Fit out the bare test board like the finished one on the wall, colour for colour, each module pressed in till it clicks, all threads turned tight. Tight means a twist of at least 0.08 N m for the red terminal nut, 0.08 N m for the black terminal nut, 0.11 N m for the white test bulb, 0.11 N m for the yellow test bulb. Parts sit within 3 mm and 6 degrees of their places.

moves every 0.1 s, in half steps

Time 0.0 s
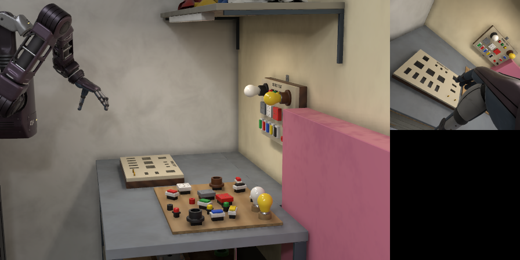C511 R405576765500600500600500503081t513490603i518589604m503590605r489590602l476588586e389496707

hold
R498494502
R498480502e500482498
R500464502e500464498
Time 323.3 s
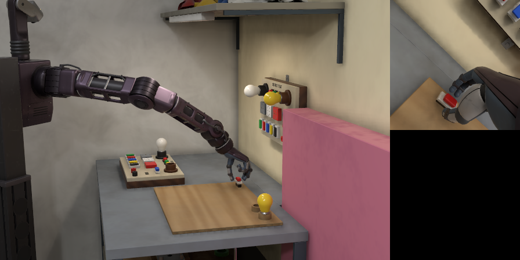C511 R538633721500600500597500523028t512518604i520558606m505558606r492534555l482533550e461555697

R496500503t500504500i500494500m500494500
Rt500504500i500494500m500494500
Rt500504500i500494500m500494500
Rt500504500i500494499m500494499
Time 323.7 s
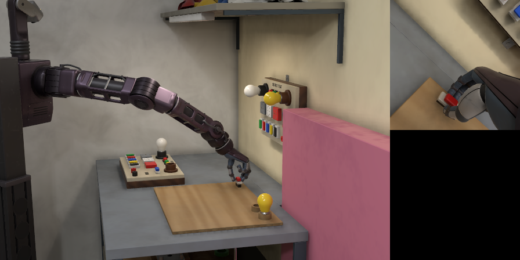C511 R538633721500600500597500523016t513522604i520551606m505550606r492534555l482533550e461555697

Rt500504500i500494499m500494499
Rt500500501i500495500m500500499
Rt500504499i499499500m500499499
Rt501509498i499498499m500497499r500500498l501500499
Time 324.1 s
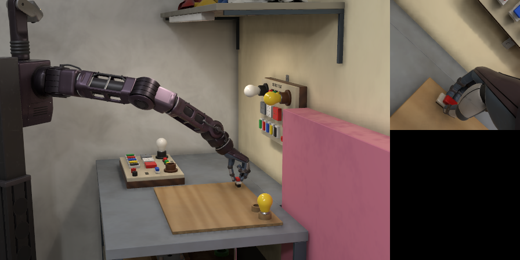C511 R538633721500600500597500523012t512523605i520547606m505548605r492534555l482533550e461555697

Rt501513496i499497498m500495498l501500498e499508494
R496492501t501510497i499495498r500500497
R496484501t501511497i499494498m499493497l500500498
R494464501r500500498l500500498
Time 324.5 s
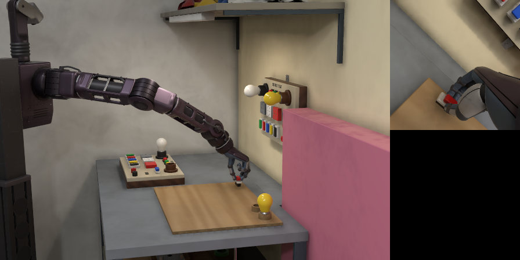C511 R538632721500600500597500523010t513525604i520548605m505548605r492534552l482533548e460555696

R491446505r500500498
R478428515r500500498l501500498
R464424529500498502500
R446440548r500500498l500500498
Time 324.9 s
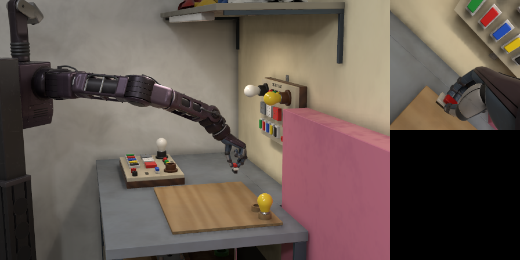C511 R535619724500600500597500523010t513525604i520548605m505547605r492534550l483533546e457551687

R432464562500496500500
R423484571
R421494573500496500500r500501498l500501499
R419500572500496502500
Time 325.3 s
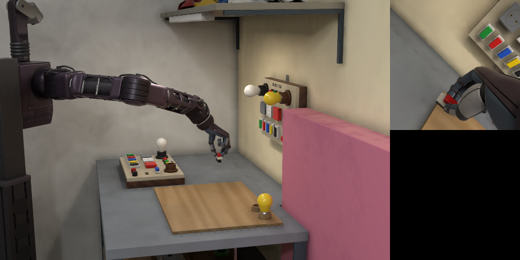C511 R520614737501600500597499525010t513525604i520548605m505547605r492534548l482533544e455551682

R419502572500494502500
R421504571
R426508567500496500500r499501499l500501499
R441514552
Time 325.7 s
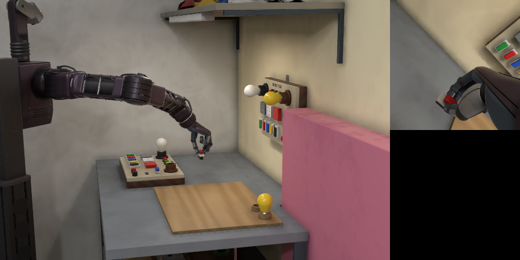C511 R504615752500600500596500528010t513525604i520548605m505547605r492535547l482534543e456551685

R457518538500498502500
R477514521
hold
hold
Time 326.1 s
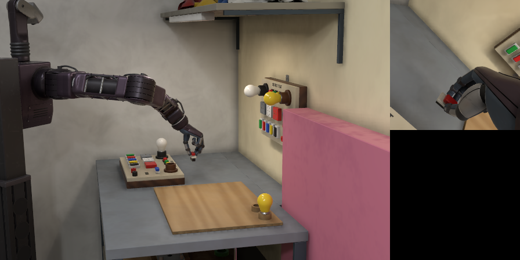C511 R499618757500600500596500529010t513525604i520548605m505547605r491536547l482535543e458551688

hold
R498498500
hold
R500498500
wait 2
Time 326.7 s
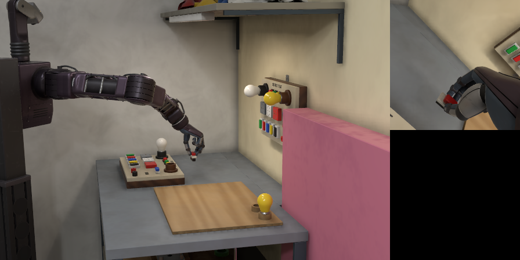C511 R499618757500600500596500529010t513525604i520548605m505547605r491536547l482535543e458551688

hold
B498498499
B492491494
B483481488
Rt500511497r500501500 B474471481
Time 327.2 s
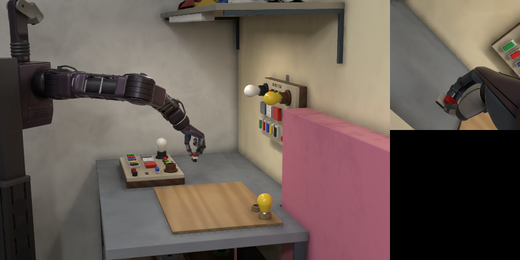C511 R501618751500600500596500527010t513525604i520548605m505547605r491536547l482535543e458551682

B466463476
B460456471
B456453469
B455452468
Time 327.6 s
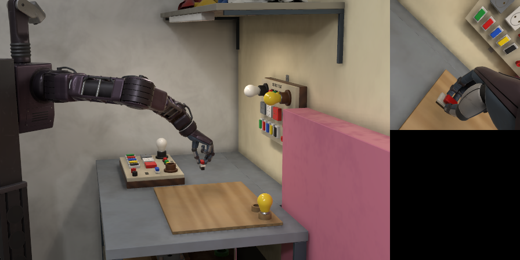C511 R508618716500600500598500520010t512525604i520547605m505547605r491536547l482535543e460551649

B457454469
B460456471
B465462475
B472469480
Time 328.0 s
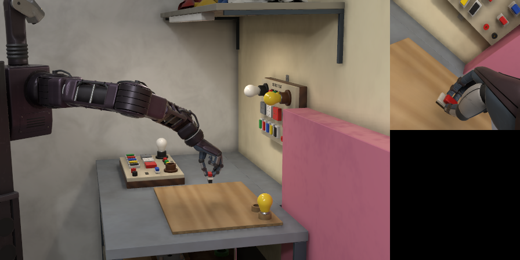C511 R514617677500600500599500511010t512525604i520547605m505547605r491536547l482535543e460551616

B480478484
B488487490
hold
hold
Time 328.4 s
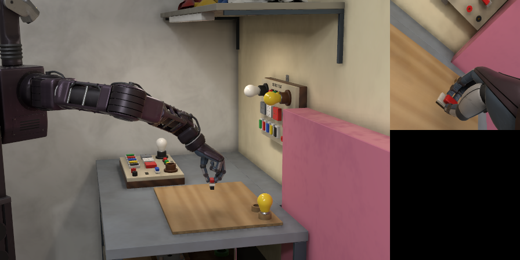C511 R515618663499600500600501508010t512525604i520547605m505547605r491536547l482535543e460551605

hold
hold
R503504492500500500500
hold
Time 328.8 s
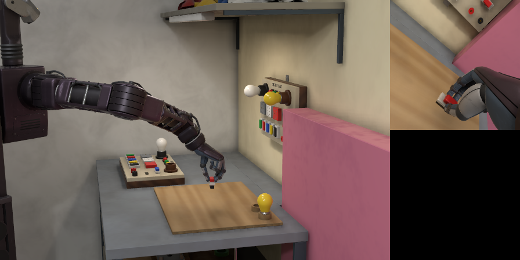C511 R515617665500600500600500508010t512525604i520547605m505547605r491536547l482535543e460551606

hold
hold
R484502518
R469504541500498500500
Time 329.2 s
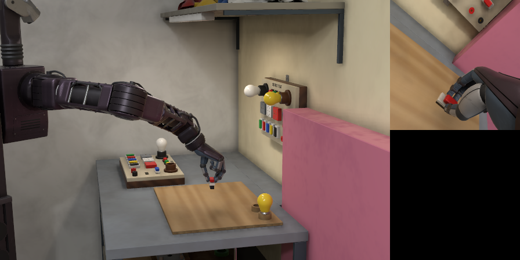C511 R513618666500600500600500508010t512525604i520547605m505547605r491536547l482535543e461551606

R455504559500496500500
R449504568
R441506575500496500500
R438506581
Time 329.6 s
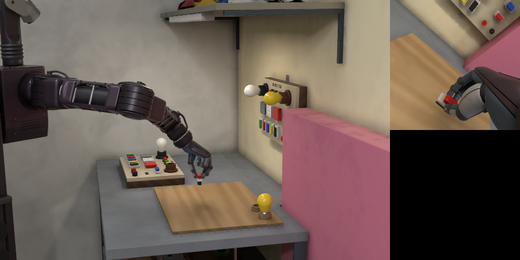C511 R503618680500600499599500511010t512525604i520547605m505547605r491536547l482535543e465552613

R439506583502496500500
R438506581502496502500e533502582
R438506581500496502500e532498588
R438504581500496500500e530490603
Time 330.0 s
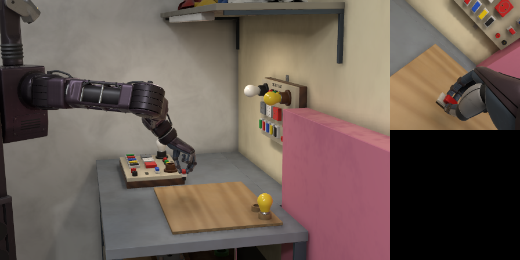C511 R490619698500600500599500513010t512525604i520547605m505547605r491536547l482535543e471553628

R438504581500496500500e525482612
R438504581500496500500e519468625
R438504581500496500500
R438504581500496500500
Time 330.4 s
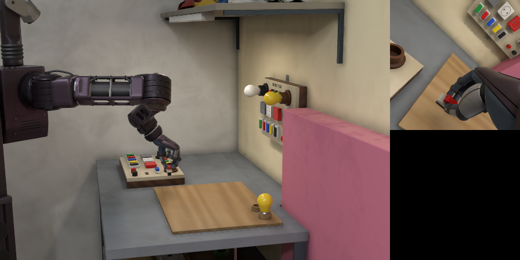C511 R477619716500600500599500516010t512525604i520547605m505547605r491536547l482535543e475548651

R438506579500496502500e486466633
R438504579502494502500e474464633
R441504575e463464628
R447504570500496500500e454466621
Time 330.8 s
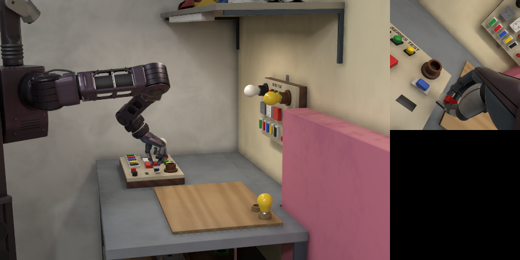C511 R465620732500600500598500519010t512525604i520547605m505547605r491536547l482535543e471542675

R454502561e450470608
R462502548e456478581
R479502525
hold
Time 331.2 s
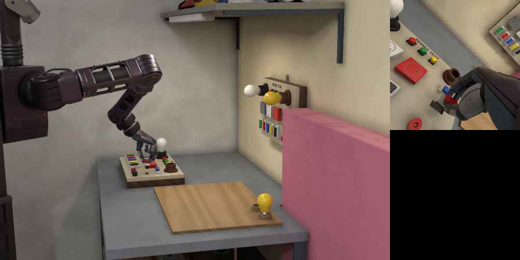C511 R457621743500600500598500520010t512525604i520547605m505547605r491536547l482535543e464537689

R500500498502498500500
hold
hold
hold
